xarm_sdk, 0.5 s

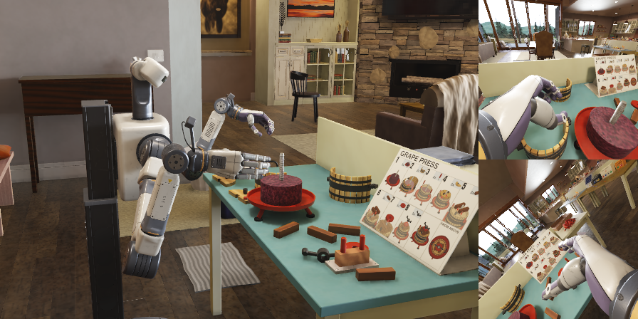R 294 -470 354, 82 53 -21, 55 -83 4, 96, tips 15 -12 123, 21 106 124, 4 106 125, -13 107 122, -28 104 102. L 580 183 287, 23 -66 -71, -96 -4 -28, 33, tips 16 -26 123, 21 -72 125, 4 -76 125, -12 -75 122, -27 -77 109. Base. Camera -156 -1794 714, 29 92 -25, 95 -30 0
right.set_servo_cartesian([294.2, -469.6, 353.6, 168.8, -77.8, 44.3])
right.set_gripper_position(850)
right.move_thumb(14.9, -12.0, 123.1)
right.move_index(21.1, 105.6, 124.2)
right.move_middle(3.9, 106.3, 125.3)
right.move_ring(-12.6, 106.7, 121.6)
right.move_little(-28.2, 104.3, 102.2)
left.set_servo_cartesian([579.8, 183.0, 287.1, -158.9, -40.0, -101.8])
left.set_gripper_position(295)
left.move_thumb(15.7, -25.8, 123.3)
left.move_index(21.0, -71.9, 124.7)
left.move_middle(4.1, -76.3, 124.9)
left.move_ring(-12.5, -74.7, 121.7)
left.move_little(-27.4, -77.1, 109.3)
base.move(0.0, 0.0, 0.0)

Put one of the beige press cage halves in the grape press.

right.set_servo_cartesian([294.2, -469.6, 353.5, 168.8, -77.8, 44.3])
left.set_servo_cartesian([562.1, 212.5, 207.1, -156.9, -19.3, -105.5])
left.set_gripper_position(342)
left.move_thumb(15.4, -20.0, 123.8)
left.move_index(21.0, -73.7, 125.1)
left.move_middle(4.1, -73.3, 125.0)
left.move_ring(-12.5, -73.7, 121.7)
left.move_little(-27.3, -76.4, 109.4)
